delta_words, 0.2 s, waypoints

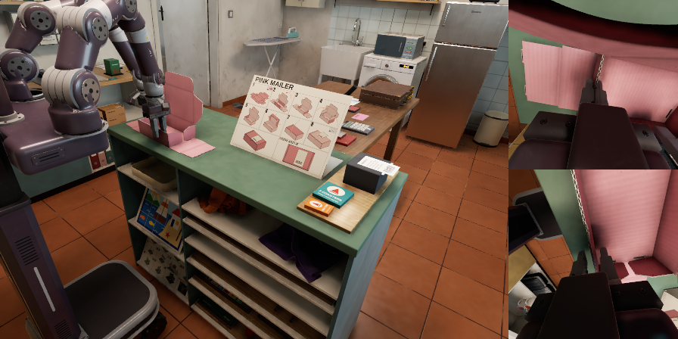R -358 499 1135, 1 100 0, 65 -1 76, 26. L -427 512 1297, 11 98 14, 78 0 -63, 5. Base. Camera 551, 2 50 87, 100 -4 0

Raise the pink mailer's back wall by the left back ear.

R right 1 up 1 away 1 tipaway 0 L down 9 away 2 tipaway 0 open 1 B500500500
